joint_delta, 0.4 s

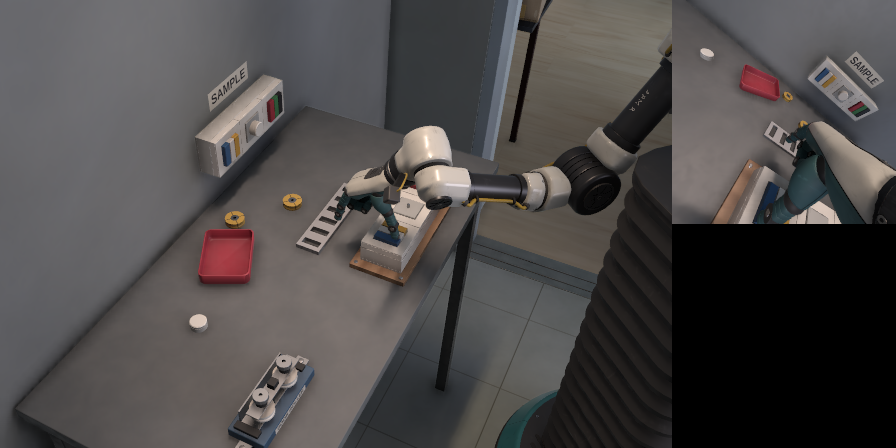R joints 25 0 84 -25 -82 43, 550 -306 91, -1 1 -100, 70 -71 -1, 73, tips 16 -15 122, 15 103 124, 7 44 74, -10 40 66, -21 39 60. Torso joints 440. Base. Camera 919 647 1042, -23 -70 -68, -95 31 0

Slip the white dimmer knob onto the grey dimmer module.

R554480353467584548499t499502501i500503499m500500500r500500499l500500500 B500500500
